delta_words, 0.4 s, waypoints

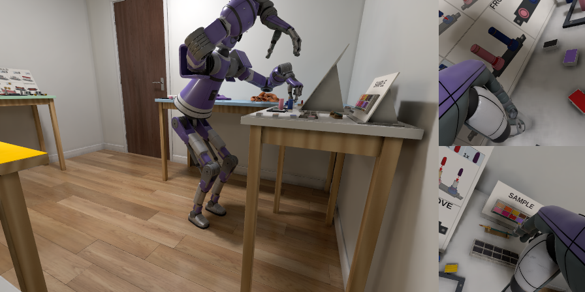R 242 -147 862, 0 100 0, 78 0 -62, 96, tips 15 -12 123, 21 106 124, 4 106 125, -13 107 122. L 445 41 1247, 5 100 -5, -40 7 91, 2, tips 18 -35 124, 16 -60 125, 7 -45 62, -11 -43 55. Base. Camera 929, 1 26 97, 100 -2 0

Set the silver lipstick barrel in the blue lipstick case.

R right 0 L right 1 up 1 near 1 open 4t501503500i500498500m500500500r500500500 B500500500
